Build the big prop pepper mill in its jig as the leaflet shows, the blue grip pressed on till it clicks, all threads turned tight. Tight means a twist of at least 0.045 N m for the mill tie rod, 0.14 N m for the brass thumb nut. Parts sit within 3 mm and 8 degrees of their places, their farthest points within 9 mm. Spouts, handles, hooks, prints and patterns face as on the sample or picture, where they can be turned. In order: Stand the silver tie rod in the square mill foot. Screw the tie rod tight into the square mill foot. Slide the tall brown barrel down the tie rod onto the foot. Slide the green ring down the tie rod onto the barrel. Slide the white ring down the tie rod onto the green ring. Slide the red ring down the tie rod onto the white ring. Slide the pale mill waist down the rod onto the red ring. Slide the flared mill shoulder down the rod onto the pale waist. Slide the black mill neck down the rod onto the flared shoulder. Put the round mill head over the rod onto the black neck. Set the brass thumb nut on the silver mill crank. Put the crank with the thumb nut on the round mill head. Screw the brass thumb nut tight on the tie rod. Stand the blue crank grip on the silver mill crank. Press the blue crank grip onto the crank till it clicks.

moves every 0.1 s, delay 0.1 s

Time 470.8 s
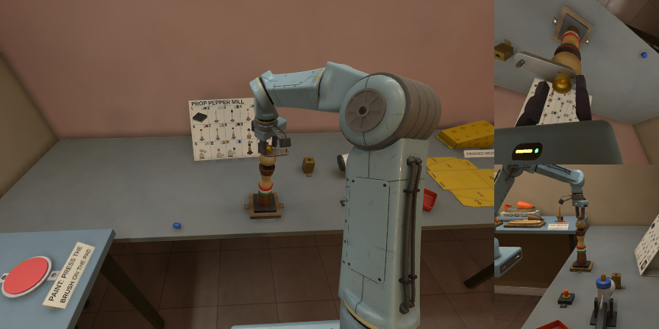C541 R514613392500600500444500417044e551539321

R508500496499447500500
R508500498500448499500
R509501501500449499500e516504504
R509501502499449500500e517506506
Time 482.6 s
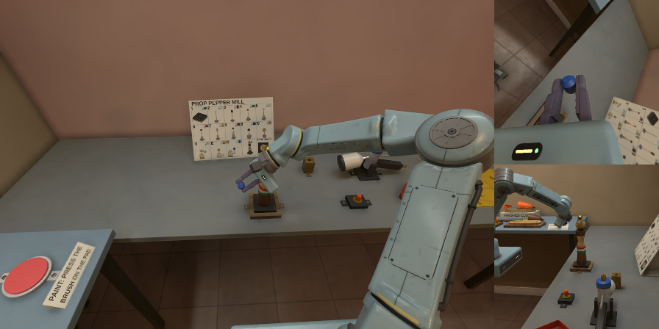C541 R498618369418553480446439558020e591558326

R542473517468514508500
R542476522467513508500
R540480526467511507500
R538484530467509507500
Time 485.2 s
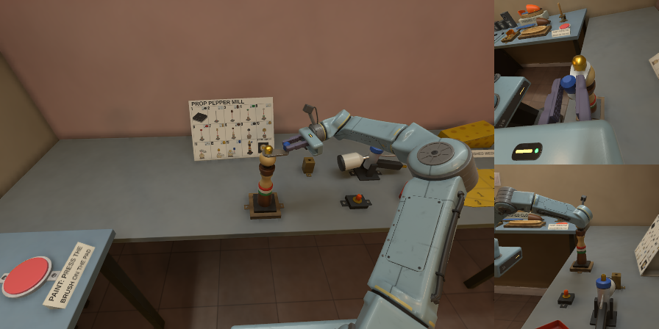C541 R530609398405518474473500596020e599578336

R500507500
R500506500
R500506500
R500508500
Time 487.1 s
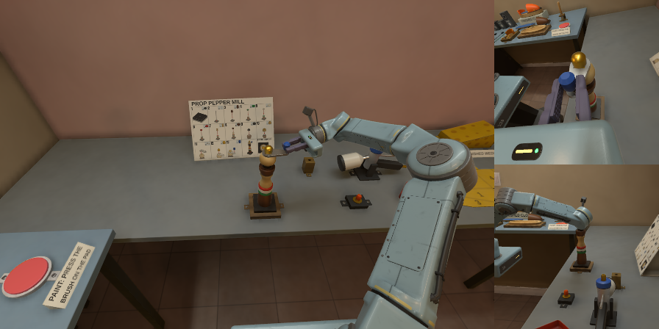C541 R530610398405518474473500596020e599578336

R500504500
R500504500500500500514
R500503500
hold
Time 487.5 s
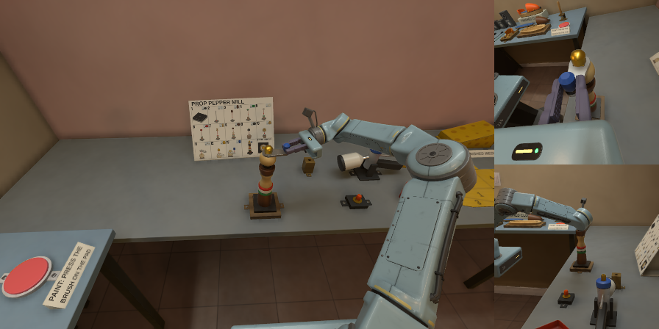C541 R530612398405518474473500596022e599579336

hold
hold
hold
R499489502
R499479503
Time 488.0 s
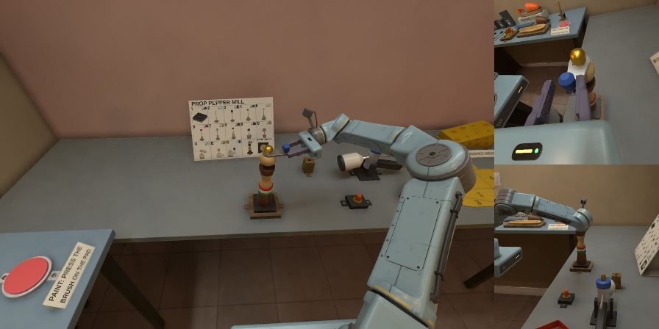C541 R530612398405518474473500596034e599578336

R499478502
R500484500500500498466
R501491498501500497500
R502497497501500496500
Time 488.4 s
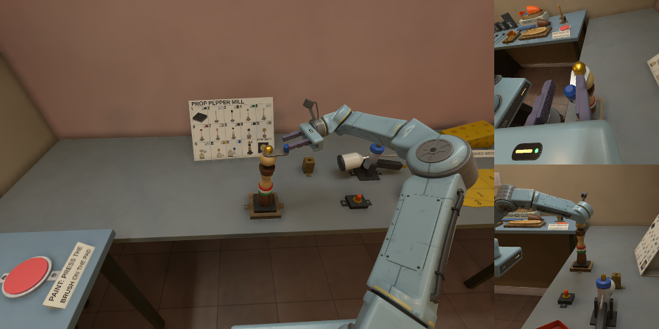C541 R530603399406520474473500596030e597574335

R503500497501500496500
R503501496501500495500
R502501495502500495500
R502501496502500496500
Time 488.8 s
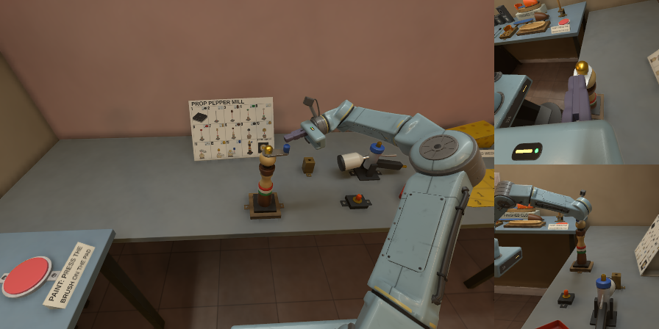C541 R531603397407526474473500596000e596570333

R502503497501500497500
R502505498500500497500
R501506499e502503501
R500507500
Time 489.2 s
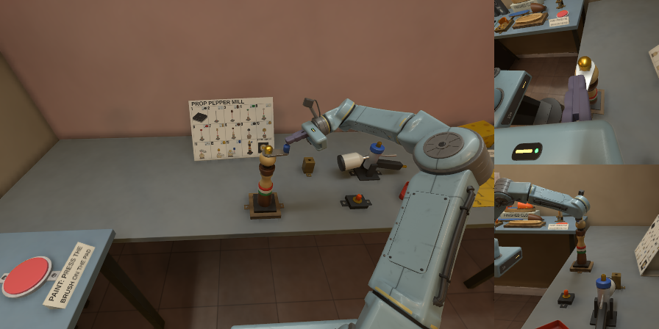C541 R532604396408531475473500596000e596569332

R500508500
R500509500
R500509501
hold
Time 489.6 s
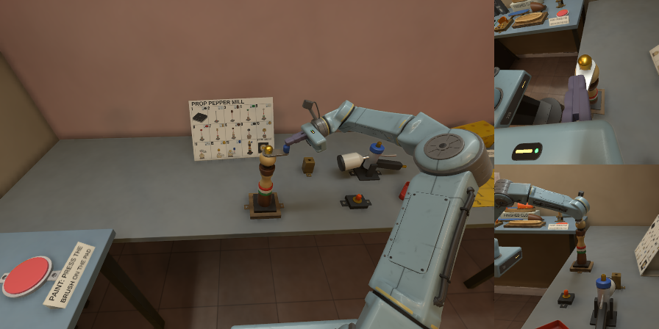C541 R532605396408530475473500596000e597570332

hold
R500510500
R500512500
R500515501
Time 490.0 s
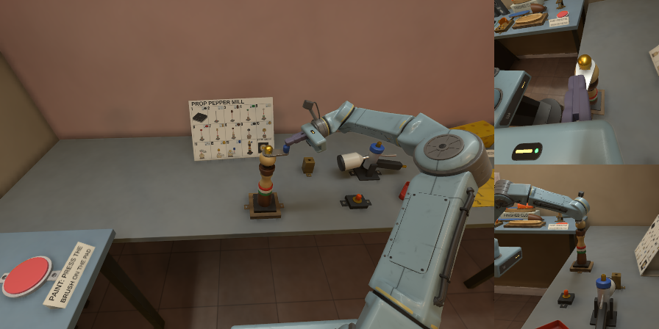C541 R532605396408529475474500596000e597570333

R500516501
R500517501
R500516500
R500511500
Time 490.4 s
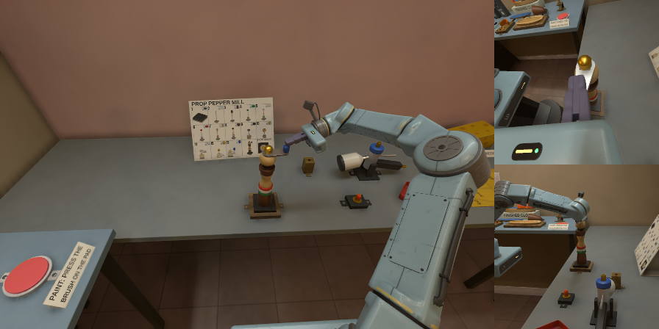C541 R532605396407527475474499596000e598571333

R500505501500499496530
R499499501
R499495501500500499500
R498494502500500501500
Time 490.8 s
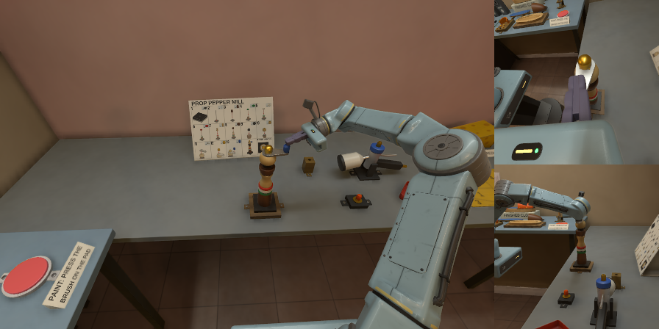C541 R532604396408529474473500596000e597570332

R498496503499500503500
R498499505499500504500
R498500505499500504500
R497500504499500504500
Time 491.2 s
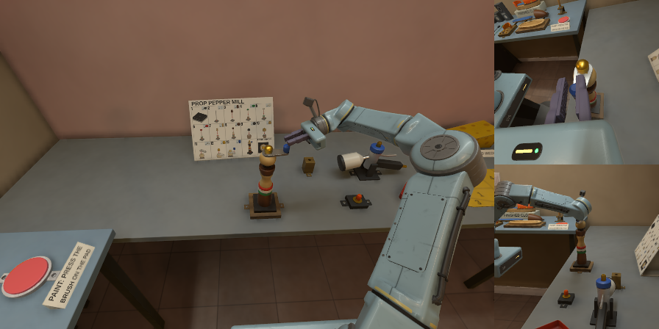C541 R531603398407524474473500596027e597572334

R497501503498500505500
R499502503499500504500
R499503502499500503500
hold
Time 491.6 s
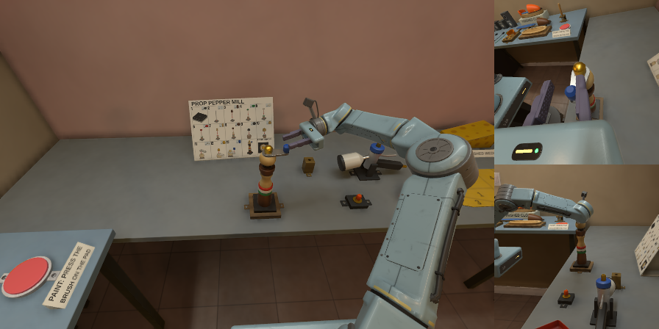C541 R530604399405518473473500596036e597575336

hold
hold
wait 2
R501507500
R501513500
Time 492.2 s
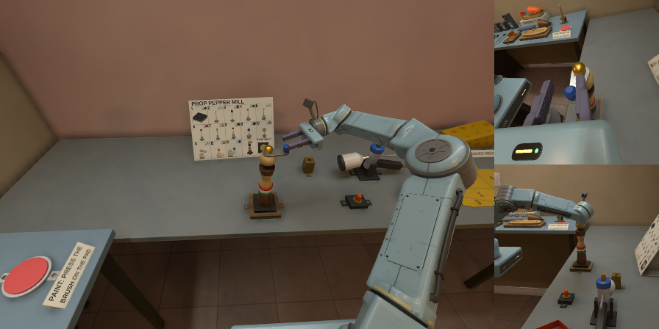C541 R530604399405518473473500596036e597576336

R501515499
R500513497500500500464
R500508497
hold
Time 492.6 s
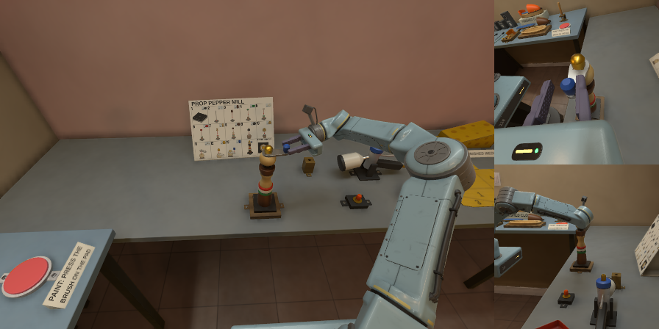C541 R530610398405518473473500596029e598578336

hold
R500500500
hold
hold
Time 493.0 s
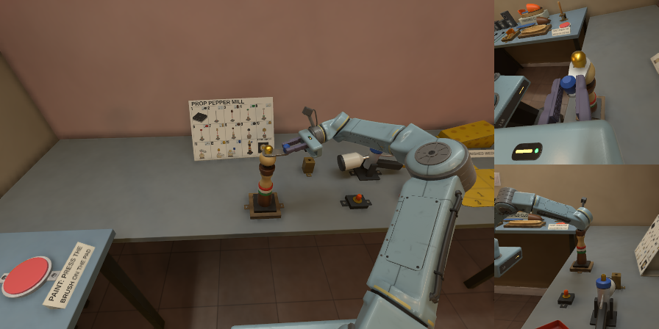C541 R530610398405518473473500596020e598578336

R500499500
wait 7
R500501500500500501520
hold
R501501500500500500500
hold
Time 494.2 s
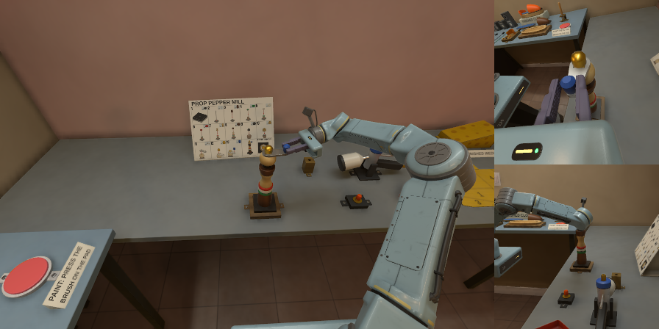C541 R530611398405517473473500596035e599578336

hold
hold
R500493501500500498500e500498499
R500486503501500496500e496491498
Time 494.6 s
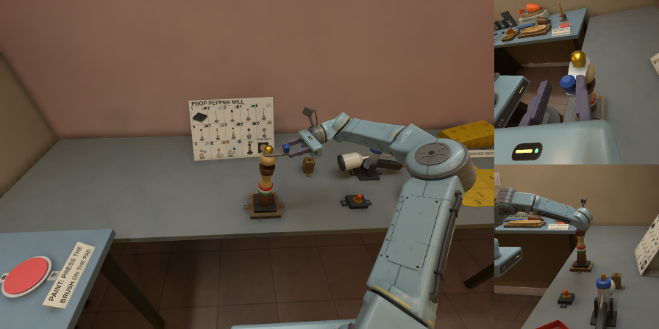C541 R530610398405518473473500596040e599578336

R502482503503500491500e490481495
R503481502505500485500
R505479501506500482500
R506480501505500482500
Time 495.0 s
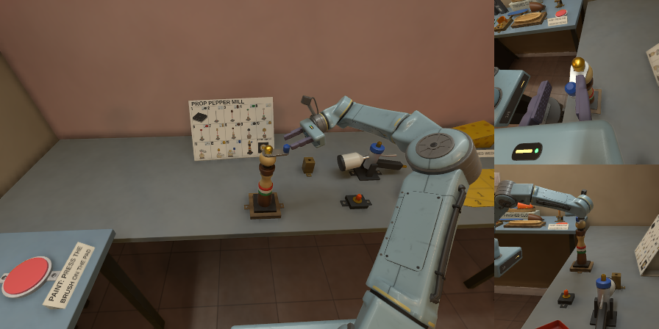C541 R532601399411538475473500596040e593568333

R506485502504500485500
R504489502503500490500
R503494501502500494500
R501498500500500498500
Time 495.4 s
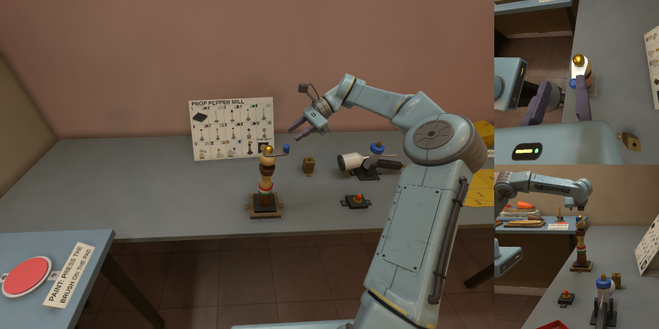C541 R534596400418553477473500596040e588561331

hold
hold
hold
hold
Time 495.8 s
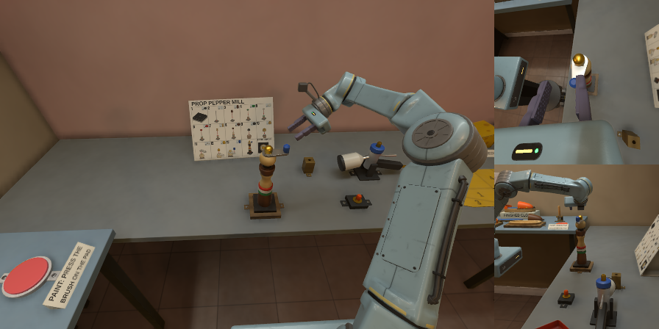C541 R534596400418553477473500596040e587561331

hold
hold
hold
hold
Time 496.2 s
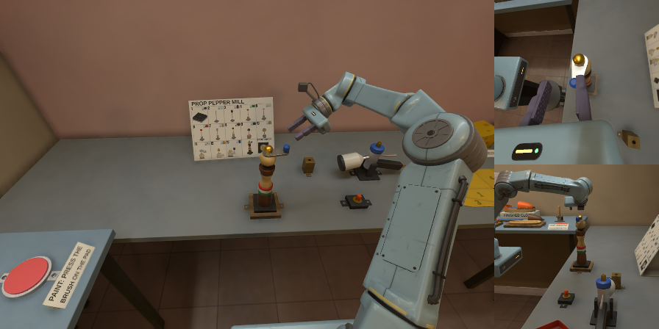C541 R534596400418553477473500596040e587561331

done
